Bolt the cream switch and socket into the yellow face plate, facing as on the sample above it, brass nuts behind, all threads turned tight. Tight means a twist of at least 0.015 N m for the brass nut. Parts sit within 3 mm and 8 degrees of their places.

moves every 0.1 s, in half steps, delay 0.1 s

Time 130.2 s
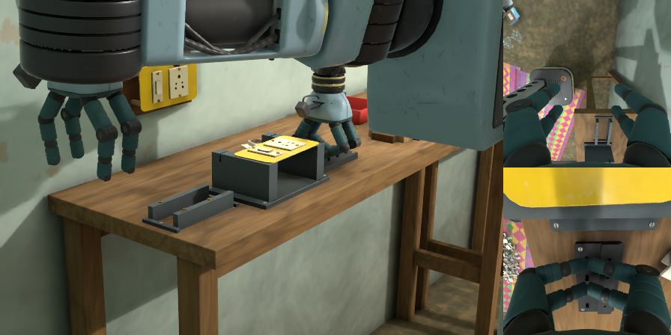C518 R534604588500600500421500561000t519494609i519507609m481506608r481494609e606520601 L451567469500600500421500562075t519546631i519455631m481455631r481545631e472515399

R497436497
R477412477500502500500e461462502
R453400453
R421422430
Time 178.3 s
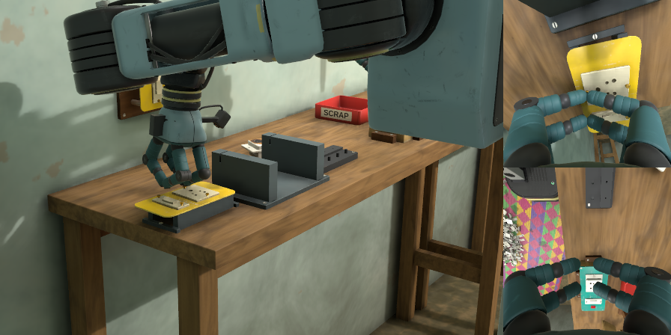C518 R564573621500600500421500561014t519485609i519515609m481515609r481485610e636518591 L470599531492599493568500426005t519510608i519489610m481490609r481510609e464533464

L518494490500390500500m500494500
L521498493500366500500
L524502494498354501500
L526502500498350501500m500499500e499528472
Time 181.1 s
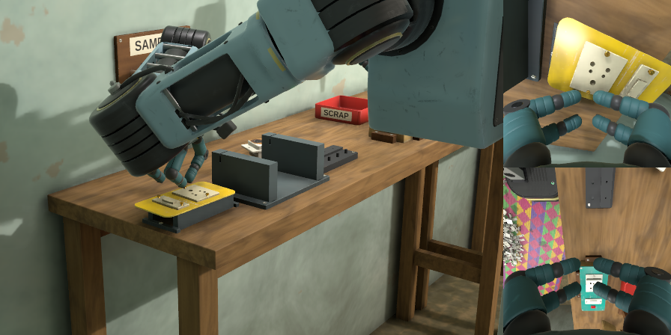C518 R564573621500600500421500561014t519485609i519515609m481515609r481485610e636518591 L469600536489599503468500405013t519514609i519485609m481486609r481515609e472553462

hold
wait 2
L500502500t500496500i500505500m500505500r500495500
hold
Lt500496500i500505500r500495500
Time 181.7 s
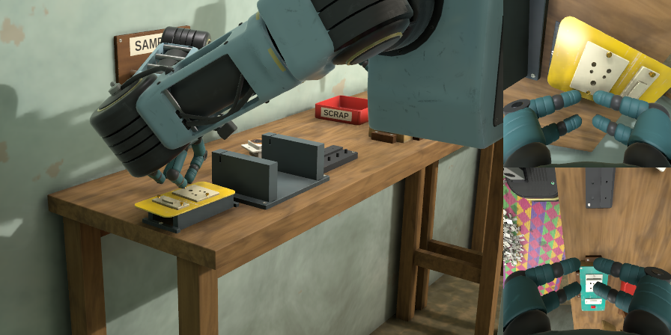C518 R564573621500600500421500561014t519485609i519515609m481515609r481485610e636518591 L469600536489599503469500405010t519513609i519487609m481487609r481513609e472553462

L502502499t500495500i500505500m500505500r500495500
Li500505500m500505500r500495500
L503502501500498500500t500495500i500505500m500505500r500495500
Lt500500501i500501499m500501499r500499499
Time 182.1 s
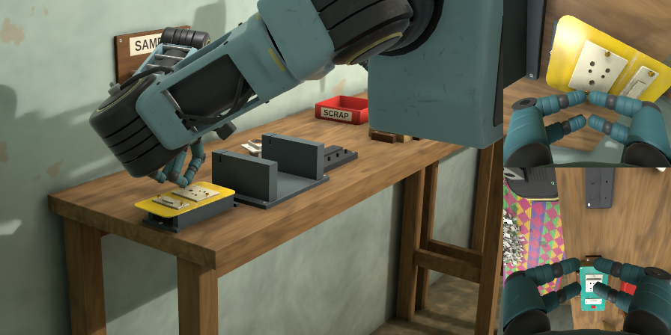C518 R564573621500600500421500561014t519485609i519515609m481515609r481485610e636518591 L469600536489599503469500405000t519508609i519493609m481493609r481507609e472554461

L503502503500508500500t500497498i500505496m500505496r500495496
L506502508500550500500t500498499i500503498m500503498r500497498
L511502515500596500500t500496497i500506496m500506496r500494496
L516502517500632500500i500506496r500494496
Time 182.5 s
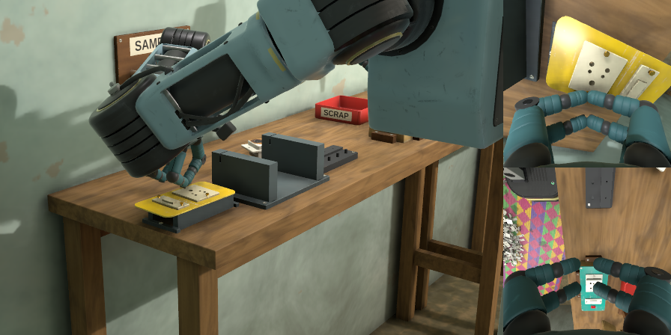C518 R564573621500600500421500561014t519485609i519515609m481515609r481485610e636518591 L469600536490599505456500410000t519507609i519494609m481494608r481506609e471552461

L521502517500650500500t500492494i500512490m500512491r500488490
L523502514500658500500t500489490i500517484m500516485r500483484
L526502508500660500500r500484485
L528500503500660500500
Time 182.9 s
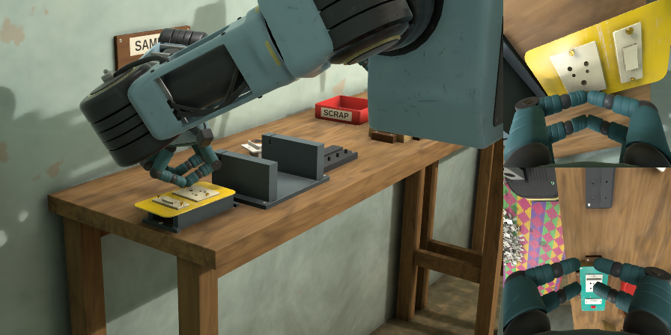C518 R564573621500600500421500561014t519485609i519515609m481515609r481485610e636518591 L472600539498599511402500481000t519506608i519494609m481495608r481505608e469549460

L527502497500660500500m500515486
L525502493500660500500t500489491
L523502488500660500500
L519502483499660498500
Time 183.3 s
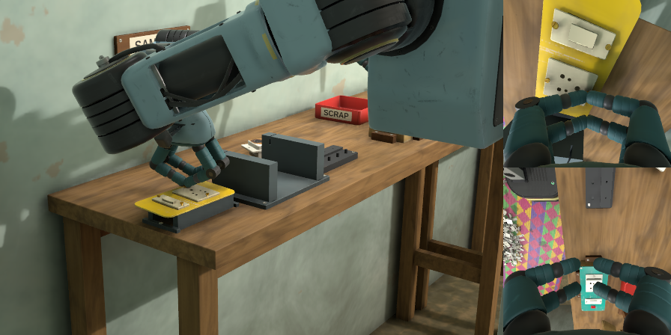C518 R564573621500600500421500561014t519485609i519515609m481515609r481485610e636518591 L476600538505599509417500556000t519506608i519494609m481495608r481505608e467545461

L515502480499660498500
L508502479499660498500
L505502476500660500500
L499502477500660500500
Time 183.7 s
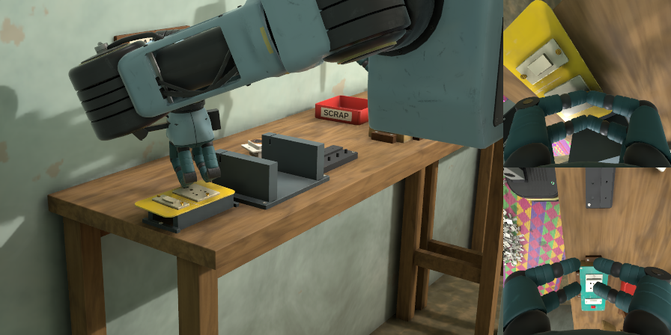C518 R564573621500600500421500561014t519485609i519515609m481515609r481485610e636518591 L478600534511599500502500600000t519506608i519494609m481495608r481505608e466542462

L495502478500660500500
L488502481499660498500
L484502483497660499500t500490492i500518482
L480502489498660501500
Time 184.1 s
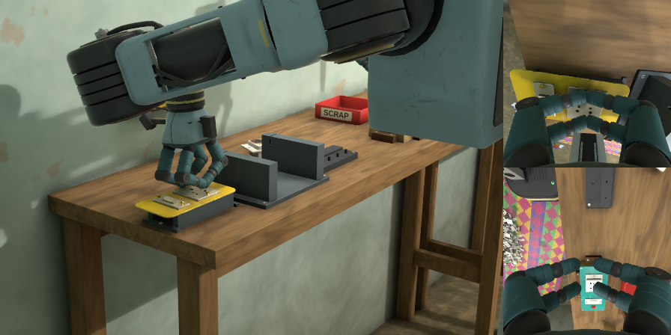C518 R564573621500600500421500561014t519485609i519515609m481515609r481485610e636518591 L477600531507599492572500570000t519506608i519494609m481495608r481505608e465539463

L480502494500660500500
L478502499500660500500
L477502503498660501500
L478502510498660501500
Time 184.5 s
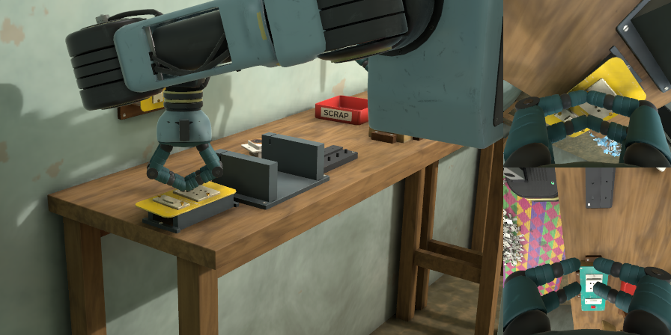C518 R564573621500600500421500561014t519485609i519515609m481515609r481485610e636518591 L472600530497599490597501477000t519506608i519494609m481495608r481505608e464535464

L481502512498652501500
L488502512498612501500
hold
hold
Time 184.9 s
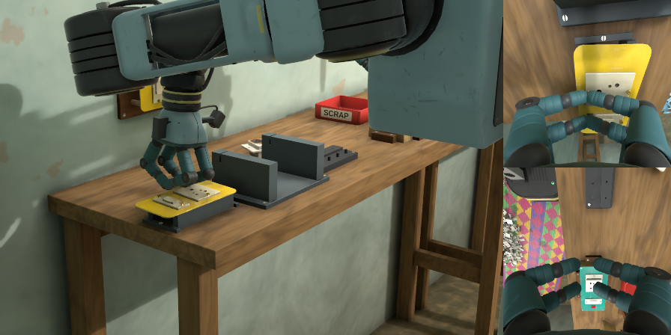C518 R564573621500600500421500561014t519485609i519515609m481515609r481485610e636518591 L469600531491599493562500421000t519506608i519494609m481495608r481505608e464533464

L501502502500510500500
hold
Lt500490493i500518481
hold
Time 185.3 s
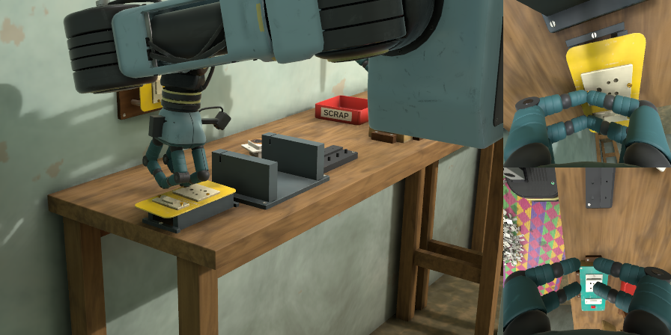C518 R564573621500600500421500561014t519485609i519515609m481515609r481485610e636518591 L469600531490599494558500419000t519506608i519494609m481495608r481505608e464532464

hold
hold
hold
L503502501506500504500t500495496i500510491m500508493r500491493
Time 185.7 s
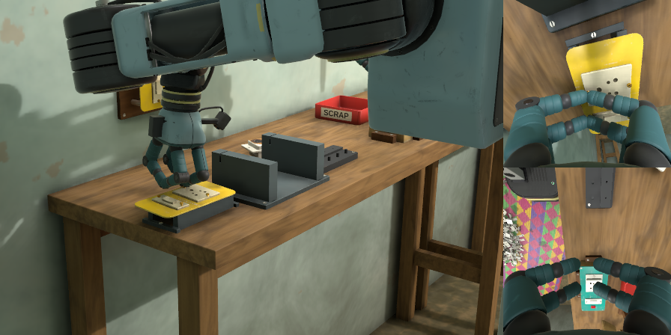C518 R564573621500600500421500561014t519485609i519515609m481515609r481485610e636518591 L469600531491599494558500419000t519506608i519494609m481495608r481505608e464532464

L503500501510496509500t500500499i500499500m500499500r500500499
L504494498510484509500t500502500i500498500m500498500r500502500
L507488497507464506500t500505500i500495500m500496500r500504500
L513484494503426501500t500507501i500492500m500493500r500508500
